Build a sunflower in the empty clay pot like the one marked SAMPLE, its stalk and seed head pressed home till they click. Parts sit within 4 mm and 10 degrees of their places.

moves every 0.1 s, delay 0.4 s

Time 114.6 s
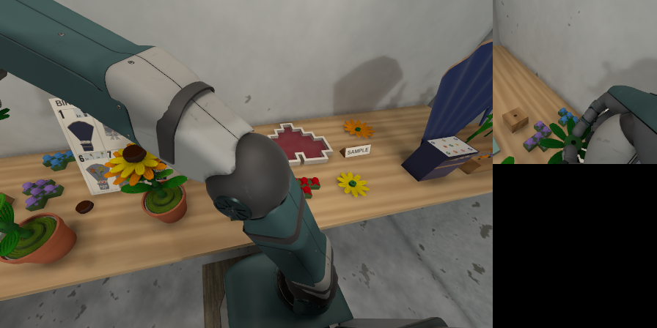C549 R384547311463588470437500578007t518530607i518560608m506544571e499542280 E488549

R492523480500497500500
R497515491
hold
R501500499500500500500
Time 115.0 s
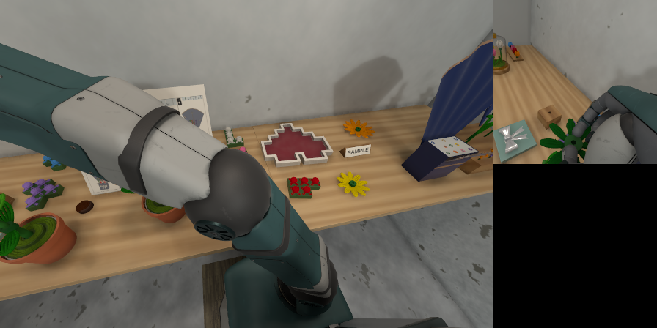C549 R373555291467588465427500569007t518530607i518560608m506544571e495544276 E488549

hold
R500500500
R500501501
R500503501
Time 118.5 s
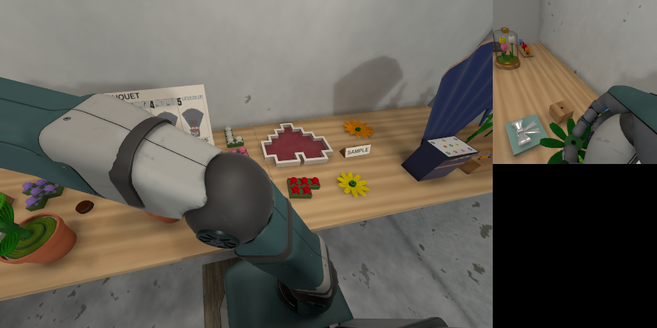C549 R371562286468588464425500566007t518531607i518560608m506544571e495544274 E488549

R501502500
R500502500
R500502500
R500502500
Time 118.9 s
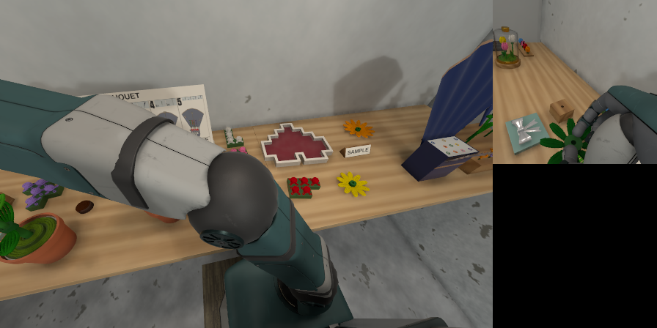C549 R372564285468588464425500566006t518531607i518560608m506544571e496543274 E488549

R500503500
hold
hold
R500500500
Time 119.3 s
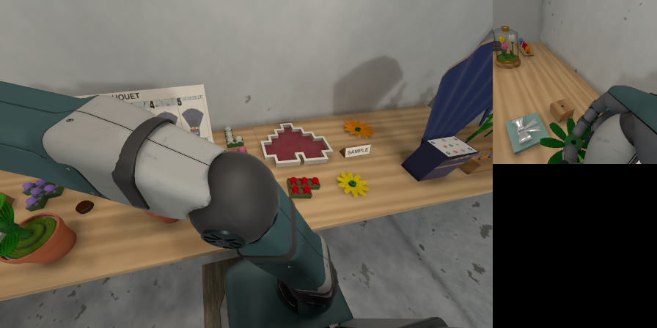C549 R372564285468588464425500566006t518531606i518560608m506544571e497543274 E488549

R500497500
R500495500
R500493500
hold
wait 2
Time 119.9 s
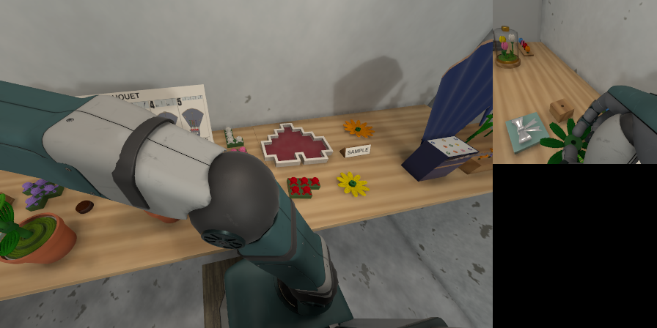C549 R372564285468588464425500566007t518531607i518560608m506544571e497543274 E488549

R499501501
R498502502
R499504502
R500504501
R500503500
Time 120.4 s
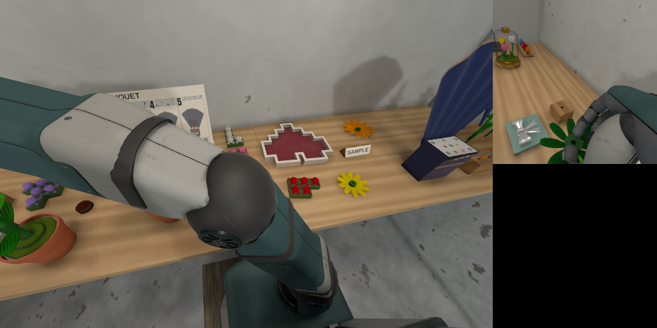C549 R372562286468588464425500566006t518531607i518560608m506544571e496543274 E488549

R500503500
R500503500
R501502500
hold
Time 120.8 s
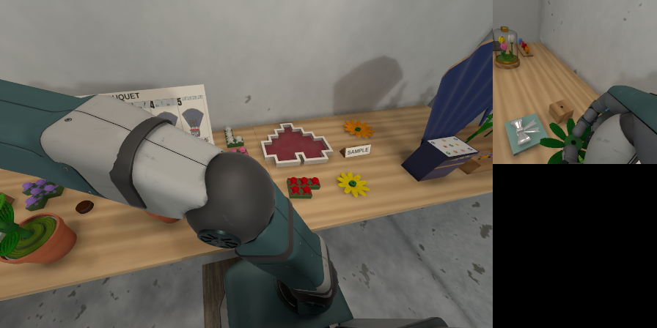C549 R371564286468588464425500566006t518531607i518560608m506544571e496544274 E488549

hold
hold
R500503501
R500507501
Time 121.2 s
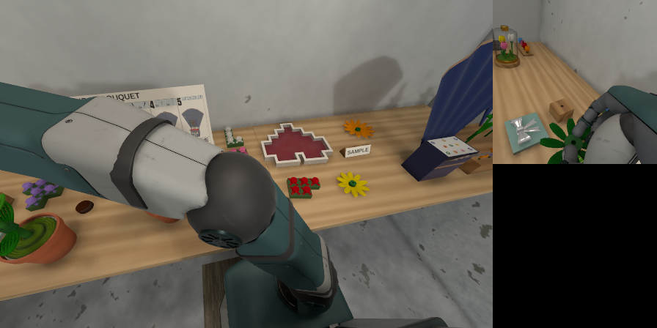C549 R371565286468588464425500566006t518531607i518560608m506544571e496543274 E488549

R500510500
R500512500
R500515500
R500516500
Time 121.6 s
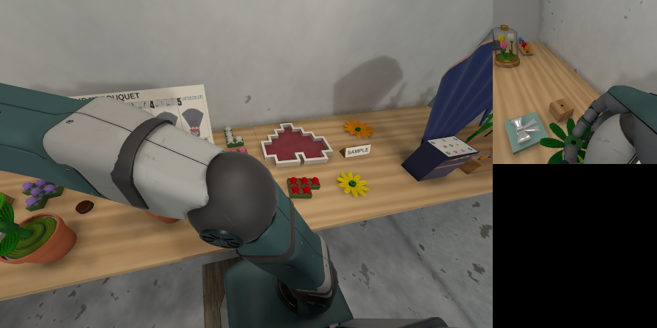C549 R371566286468588464425500566006t518531607i518560608m506544571e496543274 E488549

R500515500
R500514500
R501509501
hold
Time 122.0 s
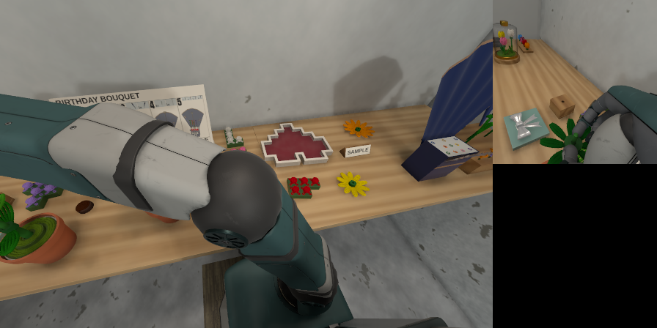C549 R371572286468588464425500566006t518531607i518560608m506544571e497543274 E488549

hold
R500500500
hold
R500498500i500499500
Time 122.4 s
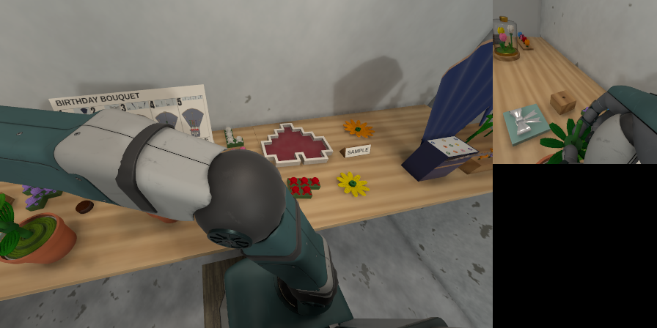C549 R371576286468588464425500566006t518531607i518560608m506544571e498542274 E488549

R500497500t500499500i500501500
R500496500t500496501i500503500
R500497500t499494501i499506499
R500498500t499492501i499509500m500500502
Rt499496500
Rt500499499m500500503
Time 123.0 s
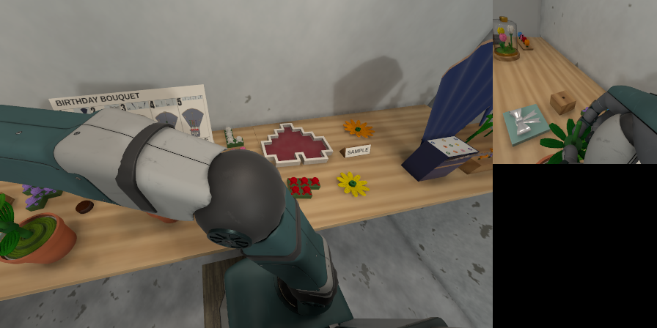C549 R371576286468588464425500566007t518530607i518560608m506544571e498542274 E488549

hold
R500498500
R501488500
R501475500
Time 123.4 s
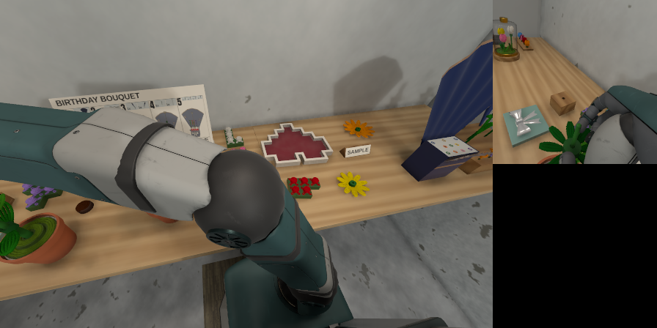C549 R371575286468588464425500566019t517523608i517569608m506544572e498542274 E488549

R501464501
R502458503500501500500
R509458513500503500500
R518462524500505500500
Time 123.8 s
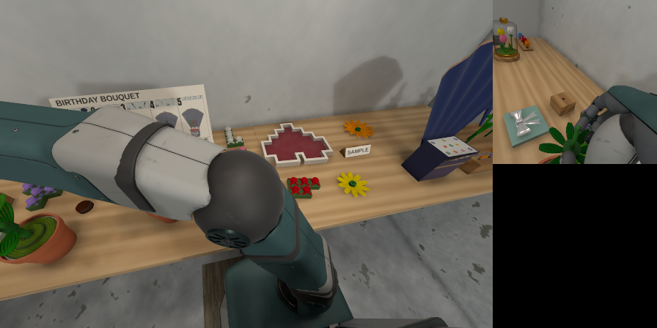C549 R371573286468588464425500566018t517523607i517570608m506544574e498542274 E488549

R526470534500506500500
R530479540501507499500
R532486544501508499500
R533489545501508499500
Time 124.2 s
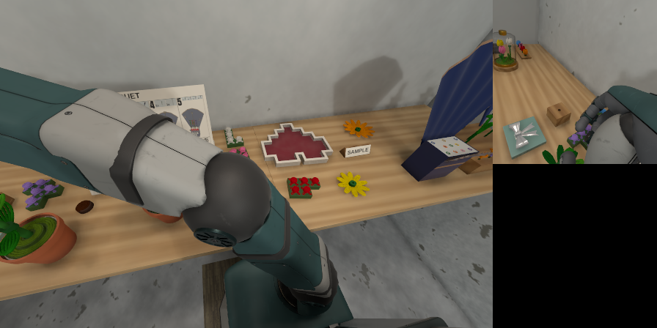C549 R373557289468588465426500568018t517523607i517570608m506544574e495544275 E488549

R535492545502508498500
R536494544502508498500
R537496544501508498500
R539496544501509498500
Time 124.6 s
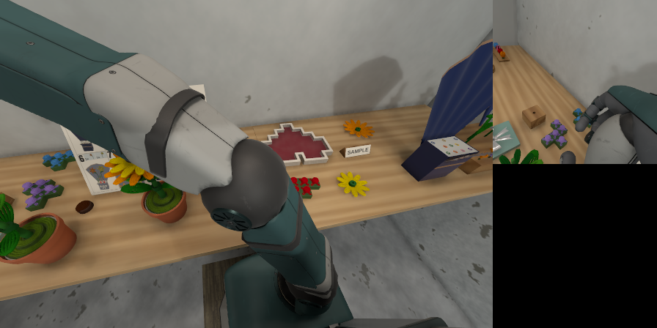C549 R384547304465588469434500575018t517523607i517570608m506544574e501541278 E488549

R540498544501509497500
R540499543502508497500
R541500542502508497500
R542501541501509498500
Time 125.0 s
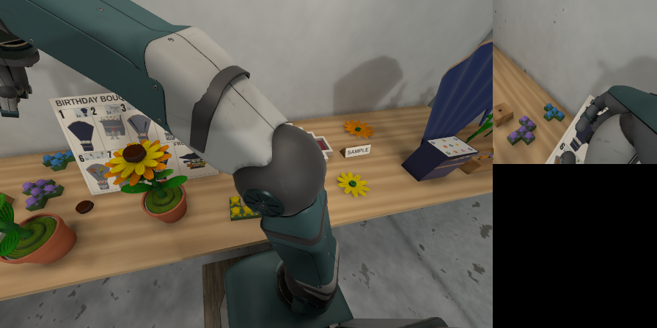C549 R399544322463589475443500582018t517523607i517570608m506544574e510538280 E488549

R544502540501509498500
R544502539501509497500
R545503538501509497500
R546504538501509497500
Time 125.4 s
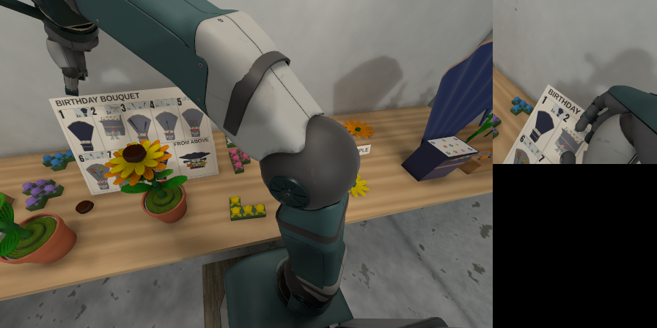C549 R415544339464591481454500589018t517523607i517570608m506544574e517536281 E488549

R548505536501509497500
R548505535501509497500
R549505534501509497500
R550506533501509497500
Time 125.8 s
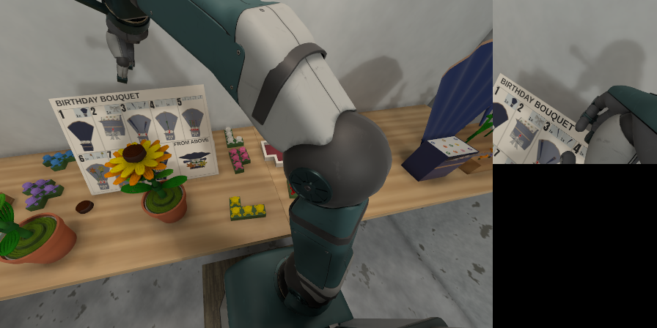C549 R432545355464592487466500594018t517523607i517570608m506544574e523535280 E488549

R550507532501509497500
R551507530501509497500
R551508529500509497500
R552509528500509496500
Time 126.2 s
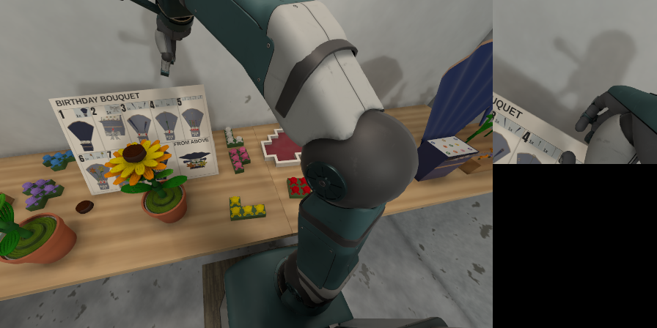C549 R451547369466594493479500598018t517523607i517570608m506544574e527534280 E488549

R553510527500509496500
R553510526501509497500
R554510525501509497500
R554510523500509497500
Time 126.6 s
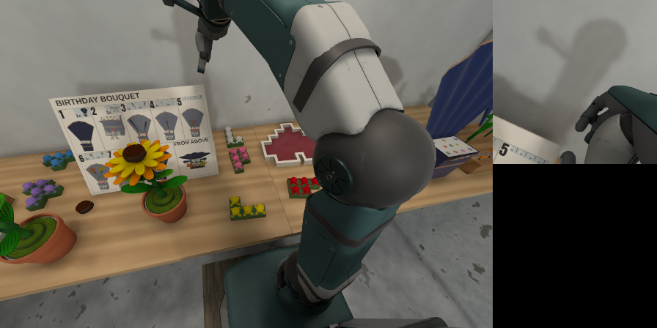C549 R472550381469595497492500600018t517523607i517570608m506544574e530534280 E488549

R555511522500509497500
R555512520500508497500
R555513518500508497500
R556513518499508497500
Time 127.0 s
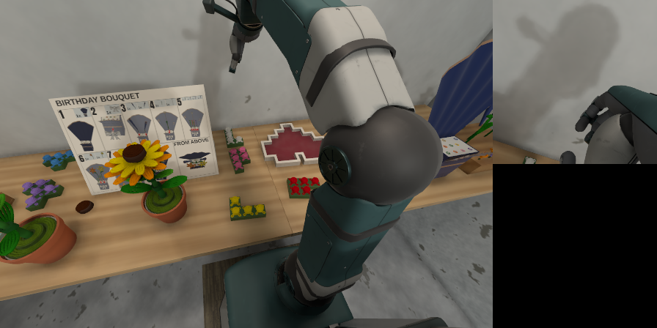C549 R493554391473596501505500600018t517523607i517570608m506544574e533534281 E488549

R556513517499508497500
R557514516500508497500
R556514513500508497500
R556515512500508497500
